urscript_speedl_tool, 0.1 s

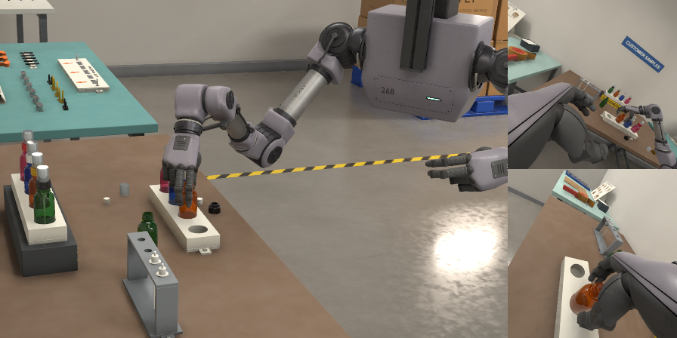R -112 702 1704, 2 100 -1, -15 -1 -99, 57, tips 14 11 124, 24 82 126, 5 83 126, -11 40 66, -27 38 59. L 413 536 1533, -67 34 66, 70 0 72, 62, tips 15 -8 124, 24 -86 126, 5 -85 125, -11 -40 66, -27 -37 59. Base. Camera 787, 2 35 94, 100 -5 0

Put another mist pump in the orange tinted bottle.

speedl(in_tool([0.001, 0.000, -0.030, 0.00, 0.00, 0.00]), a=5) # right
rq_move(104) # right
set_thumb([0.000, 0.000, 0.000]) # right
set_index([0.000, 0.000, 0.000]) # right
set_middle([0.000, 0.000, 0.000]) # right
set_ring([0.000, 0.000, 0.000]) # right
set_little([0.000, 0.000, 0.000]) # right
speedl(in_tool([0.000, 0.000, 0.000, 0.00, 0.00, 0.00]), a=5) # left
rq_move(90) # left
set_thumb([0.000, 0.000, 0.000]) # left
set_index([0.000, 0.000, 0.000]) # left
set_middle([0.000, 0.000, 0.000]) # left
set_ring([0.000, 0.000, 0.000]) # left
set_little([0.000, 0.000, 0.000]) # left
set_base([0.000, 0.000, 0.00])
